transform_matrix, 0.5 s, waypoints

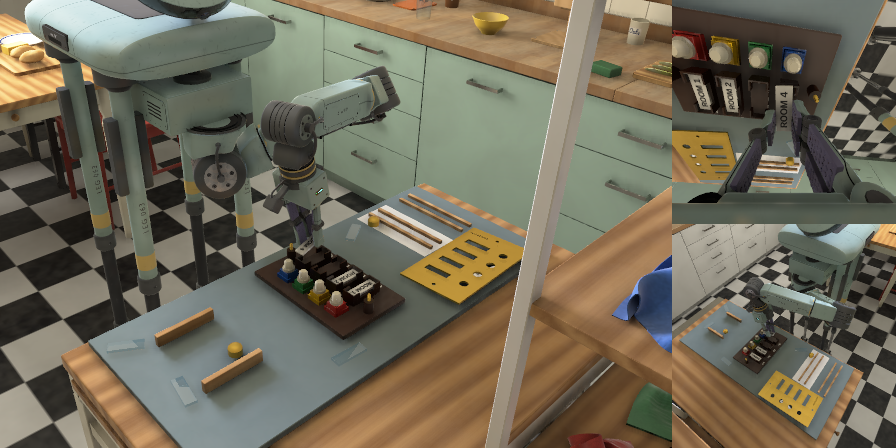R 534 -1 101, -3 22 -98, -99 -13 0, 19. Base. Camera 1330 -679 770, -62 58 -53, 67 74 1
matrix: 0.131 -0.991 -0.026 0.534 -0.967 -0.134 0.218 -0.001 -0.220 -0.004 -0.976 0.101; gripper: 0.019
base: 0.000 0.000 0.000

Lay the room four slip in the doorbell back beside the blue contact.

matrix: 0.011 -1.000 0.001 0.530 -0.970 -0.011 0.243 0.013 -0.243 -0.004 -0.970 0.084; gripper: 0.009
